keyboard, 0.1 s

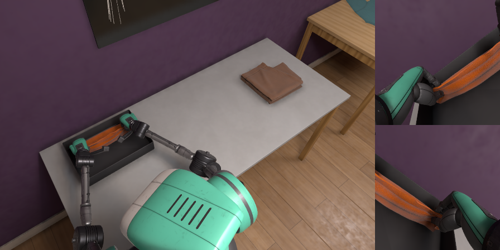R -338 1196 883, -26 92 29, -57 -39 73, 2, tips 15 34 125, 22 53 126, 3 50 127, -13 48 122, -28 49 110. L -520 1201 750, -19 93 33, 49 38 -79, 1, tips 17 -37 124, 22 -55 127, 1 -53 127, -13 -47 122, -27 -49 109. Base. Camera 1279, 0 80 60, 100 0 0

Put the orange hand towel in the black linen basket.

R> d3 f5 s5 k1 l1 x2 L> d4 f5 s5 k1 l1 x1
